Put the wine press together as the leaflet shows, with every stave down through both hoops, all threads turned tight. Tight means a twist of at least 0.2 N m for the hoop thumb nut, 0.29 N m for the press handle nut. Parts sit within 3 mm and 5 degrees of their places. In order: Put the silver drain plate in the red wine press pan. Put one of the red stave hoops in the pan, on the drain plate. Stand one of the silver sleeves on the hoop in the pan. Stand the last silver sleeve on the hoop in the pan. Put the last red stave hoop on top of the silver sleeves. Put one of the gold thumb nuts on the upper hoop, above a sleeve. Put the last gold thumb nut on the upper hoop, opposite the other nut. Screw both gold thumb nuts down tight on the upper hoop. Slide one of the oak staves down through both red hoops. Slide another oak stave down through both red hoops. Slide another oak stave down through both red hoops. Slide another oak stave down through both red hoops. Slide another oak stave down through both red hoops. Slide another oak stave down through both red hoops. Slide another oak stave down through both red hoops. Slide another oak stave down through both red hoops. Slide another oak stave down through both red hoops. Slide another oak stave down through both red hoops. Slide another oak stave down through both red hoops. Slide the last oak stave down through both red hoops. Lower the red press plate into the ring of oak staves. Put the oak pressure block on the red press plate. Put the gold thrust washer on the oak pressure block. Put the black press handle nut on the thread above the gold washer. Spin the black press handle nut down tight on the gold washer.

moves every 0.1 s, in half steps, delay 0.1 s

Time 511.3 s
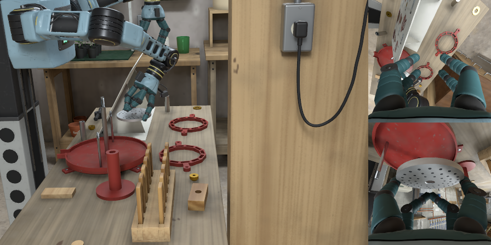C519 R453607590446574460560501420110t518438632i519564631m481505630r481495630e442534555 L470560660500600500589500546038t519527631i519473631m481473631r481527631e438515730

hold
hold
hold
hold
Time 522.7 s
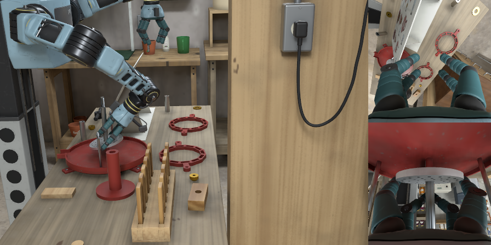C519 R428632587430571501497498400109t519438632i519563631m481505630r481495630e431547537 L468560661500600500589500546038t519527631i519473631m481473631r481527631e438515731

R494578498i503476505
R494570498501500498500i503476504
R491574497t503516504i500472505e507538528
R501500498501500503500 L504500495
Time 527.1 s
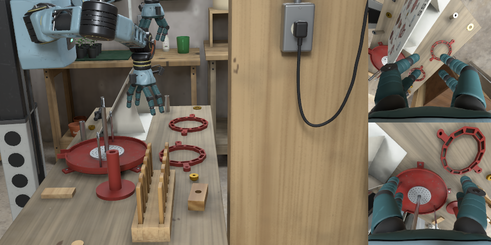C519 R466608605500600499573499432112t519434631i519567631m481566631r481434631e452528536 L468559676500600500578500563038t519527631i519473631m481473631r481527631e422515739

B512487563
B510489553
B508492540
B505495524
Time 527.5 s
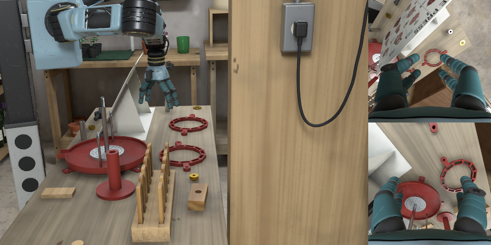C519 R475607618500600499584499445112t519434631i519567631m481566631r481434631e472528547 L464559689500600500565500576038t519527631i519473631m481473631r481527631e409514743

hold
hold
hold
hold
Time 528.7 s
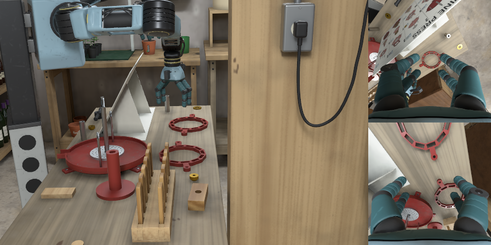C519 R489613636500600499591500458083t519452631i519551631m481549631r481451631e481532568 L464559691500600500563500577038t519527631i519473631m481473631r481527631e408514743

R504536608503476499500t500512500i500489500m500488500r500511500e508524611
R479536607503476499500t500512500i500489500m500488500r500512500
R462538603503478497500t500512500i500489500m500488500r500512500
R452546595503480497500t500505500i500489500m500489500r500511500
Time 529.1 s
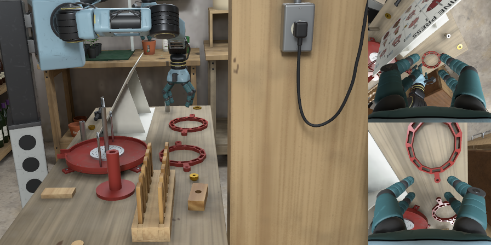C519 R490620655499600499596500472056t519467631i519538631m481536631r481464631e482536588 L464559691500600500563500577038t519527631i519473631m481473631r481527631e408515743

R454558583503482499500t500504500i500494500m500495500r500505500
R467568556503486499500t500502500i500495500m500496500r500504500
R480570531503490499500i500497499r500503499
R492550510t500507499i500490498m500490498r500510498
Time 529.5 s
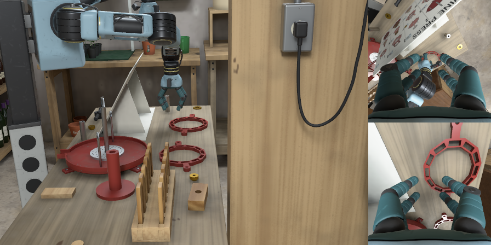C519 R483631669499600499598500481042t519472631i519531632m481529631r481471631e478545600 L463559691500600500563500577038t519527631i519473631m481473631r481527631e408515743

Rt500501500i500497500m500499500r500501500
hold
hold
Ri500501500
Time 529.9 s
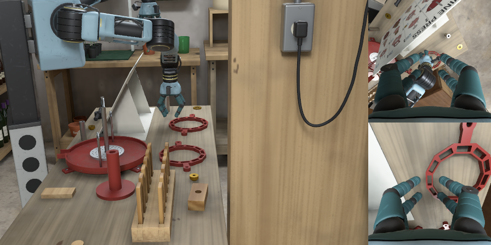C519 R482636669500600500599500483036t519474631i519526631m481526631r481474631e478547601 L464559691500600500563500577038t519527631i519473631m481473631r481527631e408515743

R498504499t500499500
R499522497e494508511
R501542498
R501554498
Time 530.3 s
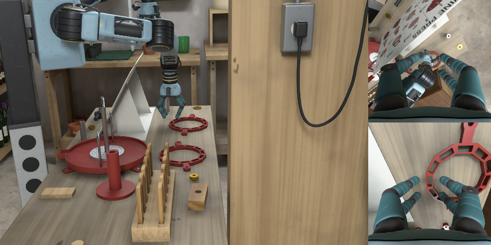C519 R483639669500600500599500483038t519473631i519527631m481527631r481473631e477548602 L464559691500600500563500577038t519527631i519473631m481473631r481527631e408514743

R498552499
R496536499
hold
hold
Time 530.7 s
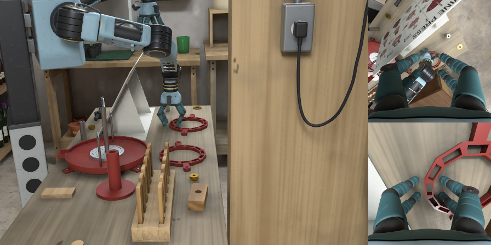C519 R482646670500600500599500483038t519473631i519527631m481527631r481473631e475552604 L463559691500600500563500577038t519527631i519473631m481473631r481527631e408514743

Rt500505500i500495500m500495500r500505500
hold
hold
Rt500505500i500495500m500495500r500505500
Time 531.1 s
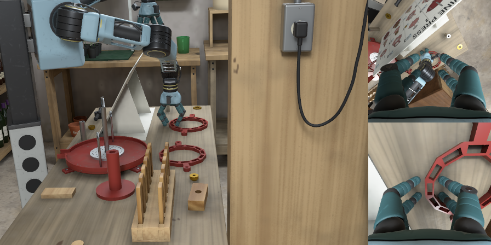C519 R482646670500600500599500483030t519477631i519523631m481526631r481476631e475552604 L463559691500600500563500577038t519527631i519473631m481473631r481527631e408514743

Rt500505500i500495500m500495500r500505500
Rt500505500m500495500r500505500
Rt500505500i500495500m500494500r500505500
Rt500505500i500495500r500505500
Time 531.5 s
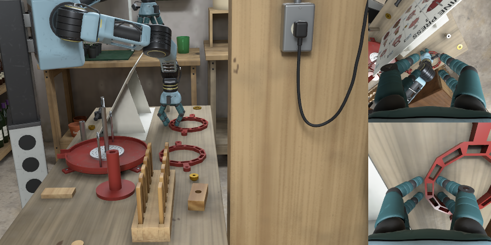C519 R482645670500600500599500483021t519481631i519519631m481524631r481480631e475552604 L463559691500600500563500577038t519527631i519473631m481473631r481527631e408514743

Rt500505500i500501500m500494500r500505500
Rt500501500i500501500m500494500r500505500
Rm500494500r500505500
Rm500494500r500505500
Rr500501500
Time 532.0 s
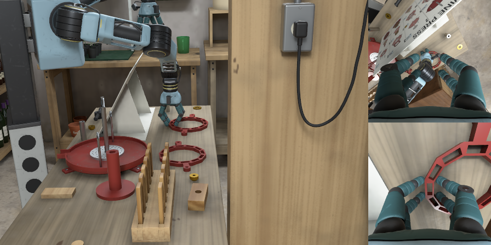C519 R482645670500600500599500483020t519483631i519519631m481521632r481484632e475552604 L463559691500600500563500577038t519527631i519473631m481473631r481527631e408514743

Rm500493500
Rm500493500
hold
Rt500502500i500498500m500497499r500503499
Rt500514494i500479491m500479490r500522490
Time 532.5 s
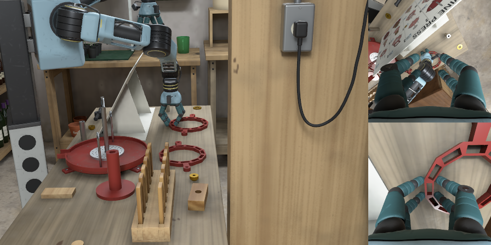C519 R483645670501600499599499483020t519483631i519519631m481517632r481483632e475552604 L463559691500600500563500577038t519527631i519473631m481473631r481527631e408514743

Rt500526487i500463479m500463477r500538477
Rt500532480i500455466m500454464r500545465
Rt500530481i500456467m500455465
hold
Rt500529482r500543466
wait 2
R499486496
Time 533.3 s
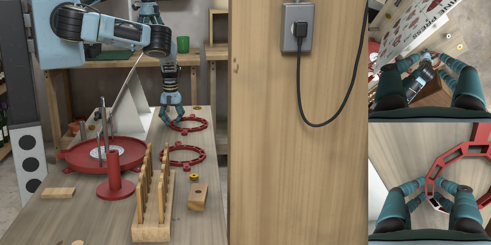C519 R483646670501600499599499483013t519487630i519516630m481515631r481487630e475552604 L463559691500600500563500577038t519527631i519473631m481473631r481527631e408514743

R499468491
R498442476502500501500
R493424459e527446452
R490410444
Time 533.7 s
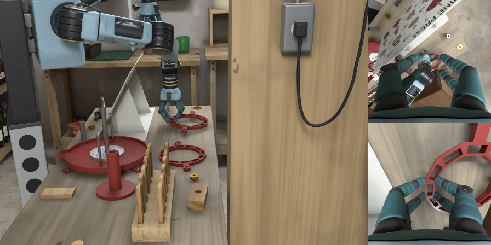C519 R482638666500600500599500483013t519487629i519516630m481515631r481487630e478547598 L464559691500600500563500577038t519527631i519473631m481473631r481527631e408514743

R490402433
R489402424
R488406419
R488410415e502442410
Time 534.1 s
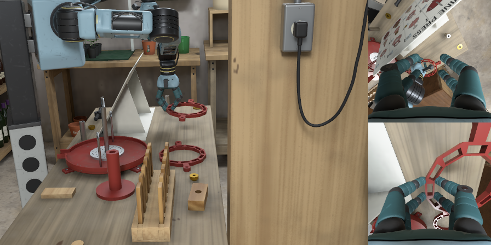C519 R481621654500600501599500483013t519487629i519516630m481515631r481487630e482535583 L464559691500600500563500577038t519527631i519473631m481473631r481527631e408515743

R487414411e495444407
R486418408
R486420406
R486420406
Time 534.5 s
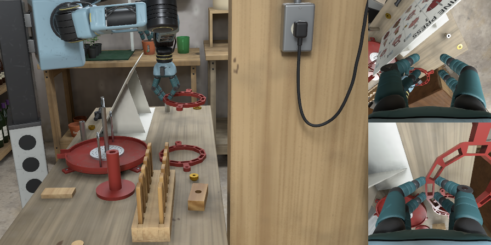C519 R478606638500600501599500483013t519487629i519516630m481515631r481487630e480527565 L464559691500600500563500577038t519527631i519473631m481473631r481527631e408514743

R486422408
R487430417
R489442430
R492462457
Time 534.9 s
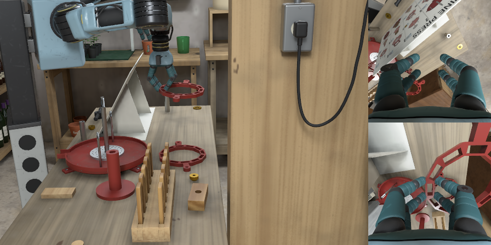C519 R476594623500600502599500483013t519487629i519516630m481515631r481487630e473523548 L464559690500600500563500577038t519527631i519473631m481473631r481527631e408514743

R495480479
hold
hold
Rt500528483i500456466r500542467
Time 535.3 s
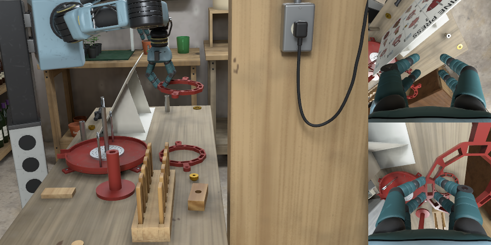C519 R476592620500600501599500483013t519487629i519516630m481515631r481487630e471523545 L464559691500600500563500577038t519527631i519473631m481473631r481527631e408514743

hold
B497499493
B493499481
B488498467
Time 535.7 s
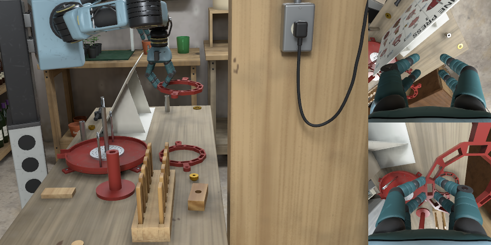C519 R475592618499600500598501481013t519487629i519516630m481515631r481487630e468523542 L464560688500600500565500576038t519527631i519473631m481473631r481527631e410514741

B483497455
R495498496 B478496444
B475496436
B473496429
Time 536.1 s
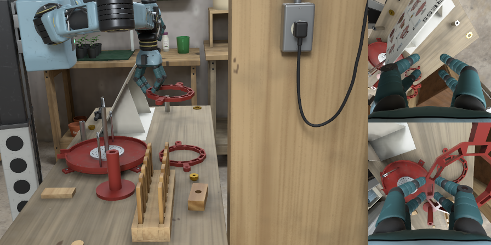C519 R464592597500600500594500466013t519487629i519516630m481515631r481487630e446523524 L465559668500600500576500565038t519527631i519473631m481473631r481527631e419514730

B471496425
B471496423
B471496424
B473496428
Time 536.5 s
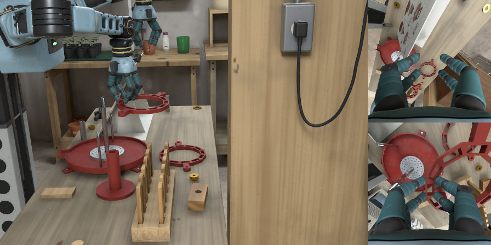C519 R444592572500600501584500445013t519487629i519516630m481515631r481487630e410523505 L460559642500600500589500546038t519527631i519473631m481473631r481527631e430514712

B475496435
B478497444
B482497454
B487498466
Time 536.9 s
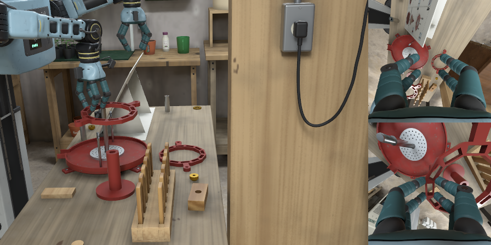C519 R425592557500600501573500432013t519487629i519516630m481515631r481487630e380523497 L453559622500600500595500530038t519527631i519473631m481473631r481527631e435514696

B493498479
hold
hold
hold
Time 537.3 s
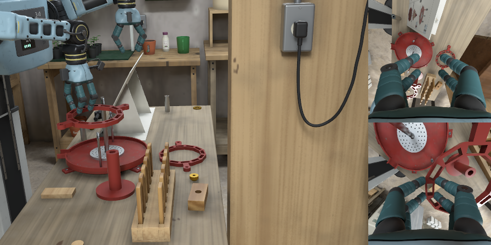C519 R421592554500600501571501429013t519487629i519516630m481515631r481487630e374523495 L451559618500600500596500526038t519527631i519473631m481473631r481527631e436515693

Rt500527484
hold
hold
hold
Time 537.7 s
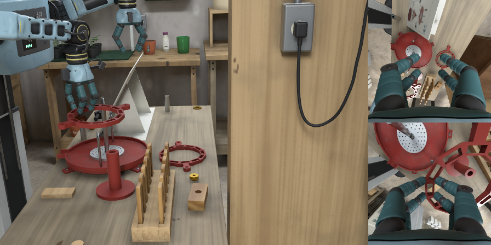C519 R420592554500600500571500429013t519487629i519516630m481515631r481487630e374523495 L451559618500600500596500526038t519527631i519473631m481473631r481527631e436514693

hold
R493476514498492499500
R487456531498482499500
R479452558498472499500
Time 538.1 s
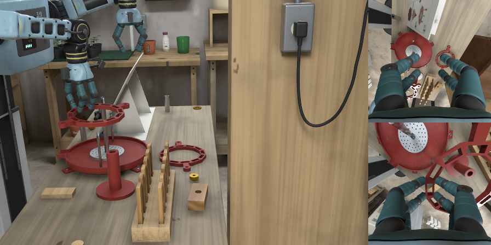C519 R420589556500600500574500432013t519487629i519516630m481515631r481487630e374522496 L451559618500600500596500526038t519527631i519473631m481473631r481527631e436514693

R474466580500466500500
R472482592500460500500
R474492591500458500500e566482549
R476500587500456500500e564482552
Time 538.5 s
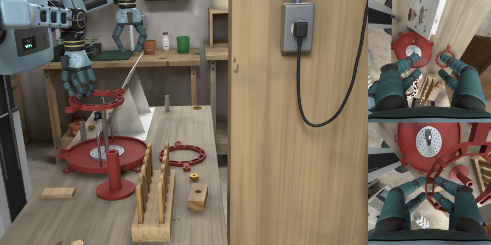C519 R416584570500600499587500451013t519487629i519516630m481515631r481487630e384518502 L451559618500600500596500526038t519527631i519473631m481473631r481527631e436514693

R477506583500456500500i500456465e562486554
R477522579501458498500
R479544571503458499500
R484572552503458499500
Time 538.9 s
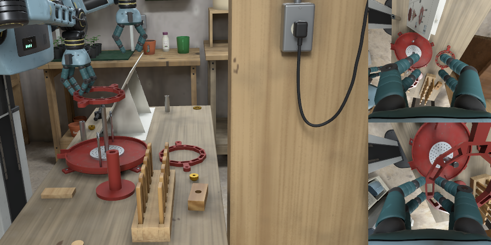C519 R412588584500600499597500475013t519487629i519516630m481515631r481487630e395517512 L451559618500600500596500526038t519527631i519473631m481473631r481527631e436514693

R489592530502462501500
R492594510500470500500
R494580500501480498500e514536507
R495550496e506520502
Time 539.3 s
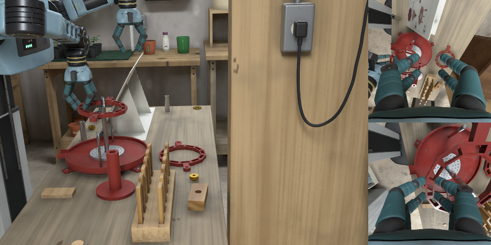C519 R411604588499600499600501495013t519487629i519516630m481515631r481487630e401525517 L451559618500600500596500526038t519527631i519473631m481473631r481527631e436515693

R497522497501496498500
hold
hold
R498500499501500498500
hold
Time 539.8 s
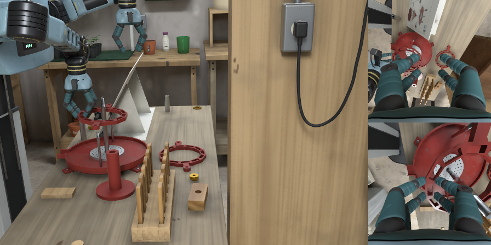C519 R411607588500600499600500497013t519487629i519516630m481515631r481487630e401526517 L451559619500600500596500526038t519527631i519473631m481473631r481527631e436514693

R497498501
hold
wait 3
R501512498500500494500
R504526495500500487500
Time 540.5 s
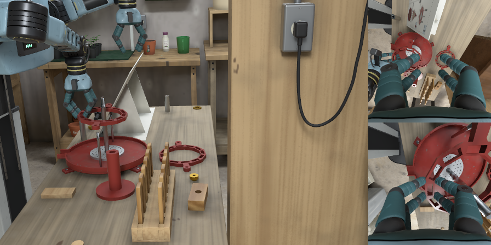C519 R411607588500600500600500497013t519487629i519516630m481515631r481487630e401526517 L451559618500600500596500526038t519527631i519473631m481473631r481527631e436514693

R503530497
R501526498498500493500
R498522499t500527485i500456464m500455464
R498520499
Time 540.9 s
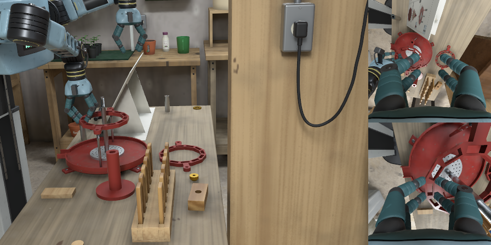C519 R412612587505600499600495497013t519487629i519516630m481515631r481487630e402528518 L451559618500600500596500526038t519527631i519473631m481473631r481527631e436514693

R497512501
R497506501
hold
R498498499501500498500
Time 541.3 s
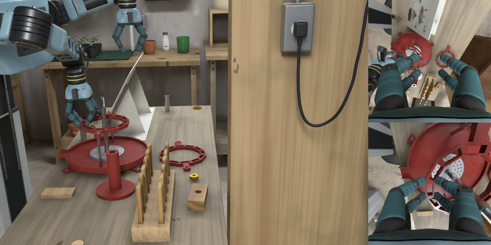C519 R412615587505600499600495497013t519487629i519516630m481515631r481487630e403530518 L451559618500600500596500526038t519527631i519473631m481473631r481527631e436514693

hold
hold
R498520499
R498544499
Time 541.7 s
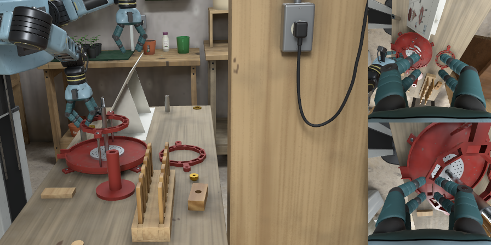C519 R412615587505600499600495497013t519487629i519516630m481515631r481487630e403530518 L451559618500600500596500526038t519527631i519473631m481473631r481527631e436514693

R497564501e512532513
R497570501
R497574501
R498572499
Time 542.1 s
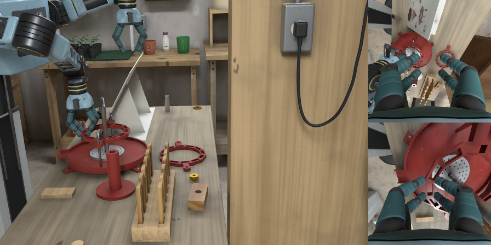C519 R412626587505600499600495497013t519487629i519516630m481515631r481487630e404537521 L451559618500600500596500526038t519527631i519473631m481473631r481527631e436515693

R498564499501498498500
R498552499
R498530499
R497512501
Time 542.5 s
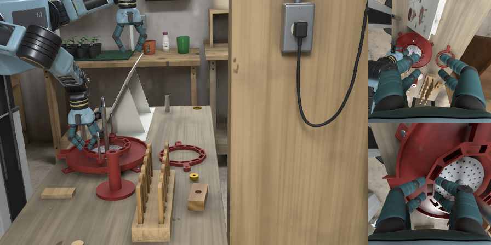C519 R412638587505600499600495498013t519487629i519516630m481515631r481487630e405544523 L451559618500600500596500526038t519527631i519473631m481473631r481527631e436515693

hold
hold
R498500499500500500500t500521490i500463476m500463476r500535478 L494500528500508500500
R498496499t500507497i500486494m500486494r500513494 L491502556500516500500
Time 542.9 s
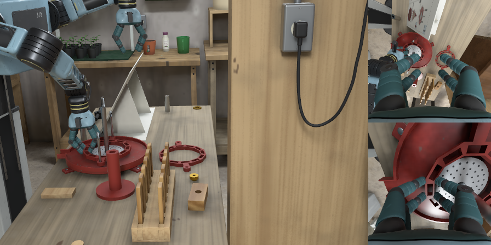C519 R412639587505600499600495498013t519487629i519516630m481515631r481487630e405544523 L451559619500600500597500526038t519527631i519473631m481473631r481527631e436515694

R497480501t500499500i500501500m500501500r500499500 L488502587500526500500
R494462504e501474496 L486504601500532500500
R478444514500496500500t500498500i500502500m500502500r500497500e504466501 L486504605500538500500
R457436527500494500500t500496500i500503499m500503499r500496500e509468512 L484504605502540501500
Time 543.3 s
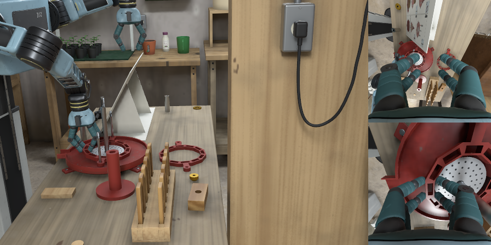C519 R411635588505600499600495498018t519485630i519519631m481518631r481485630e405540522 L450560633500600499599500510038t519527631i519473631m481473631r481527631e430519709

R433442544499490502500t500490501i500507500m500509500r500489501e517480525 L484504605502540501500
R419454561499486502500t500490501i500507500m500509500e526496547 L484504605502538501500
R418462577501482504500t500492501r500492500e532504571 L487504597502532501500
R430464590501482504500i500503500 L490504581502524501500
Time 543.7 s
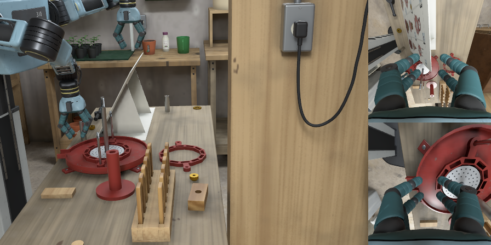C519 R400625596505600500600495505032t519476631i519525631m481525631r481476631e409538530 L447561652500600499599500486038t519527631i519473631m481473631r481527631e418523724

R460464602501482504500 L493502550502514501500
R489466609500482506500
R518470612501482504500r500499500 L497498503
R534478607501484504500
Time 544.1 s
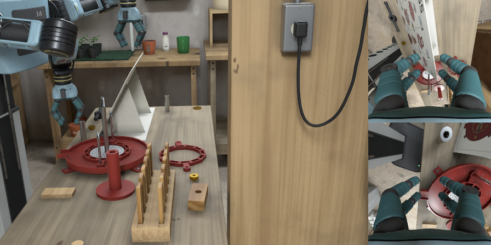C519 R394619615502600499599498516037t519473631i519527631m481527631r481474631e414540548 L446561661500600499598500478038t519527631i519473631m481473631r481527631e414525727

R530506583501488503500
R521532554502492501500
R510534525
hold
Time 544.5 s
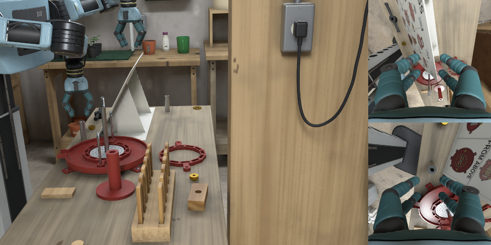C519 R399620629500600499597501523037t519473631i519527631m481527631r481473631e414543558 L447561661500600500598500478038t519527631i519473631m481473631r481527631e414525727

hold
hold
R498500499
R498504499
